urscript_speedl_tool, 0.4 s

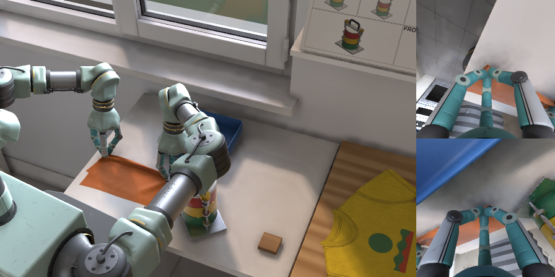R -151 1183 1058, -11 96 -24, 10 -23 -97, 1, tips 0 -11 146, 5 2 147, -9 2 147. L -358 1183 1158, -11 96 -24, 81 23 54, 0, tips 0 13 145, 2 -1 146, -9 -2 146. Base. Camera 1205, -3 70 71, 100 4 0

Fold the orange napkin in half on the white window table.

speedl(in_tool([0.000, 0.000, 0.000, 0.00, 0.00, 0.00]), a=5) # right
rq_move(214) # right
set_thumb([0.000, 0.000, 0.000]) # right
set_index([0.000, 0.000, 0.000]) # right
set_middle([0.000, 0.000, 0.000]) # right
speedl(in_tool([-0.001, -0.004, -0.016, 0.00, 0.00, 0.00]), a=5) # left
rq_move(196) # left
set_thumb([0.000, 0.071, 0.028]) # left
set_index([0.105, -0.062, 0.048]) # left
set_middle([-0.093, -0.053, 0.046]) # left
set_base([0.000, 0.000, 0.000])
